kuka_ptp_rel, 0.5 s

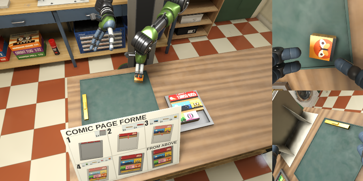R joints 0 -32 125 65 -20 73, 472 -213 256, 81 -18 -56, -51 -69 -51, 126, tips 0 -75 146, 12 74 147, -12 74 147. L joints -32 14 74 14 -113 30, 454 -29 67, 21 -2 -98, -97 8 -21, 48, tips 0 33 129, 12 -32 131, -12 -32 131. Torso joints 800. Base. Camera 1066 -62 794, -56 2 -83, -2 100 4

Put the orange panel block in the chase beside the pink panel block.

R: PTP_REL {A1 -0.04, A2 -0.14, A3 0.11, A4 0.11, A5 0.06, A6 -0.12}
L: PTP_REL {A1 2.11, A2 8.83, A3 -20.01, A4 3.11, A5 1.32, A6 -2.94}
L: GRIP(48.3)
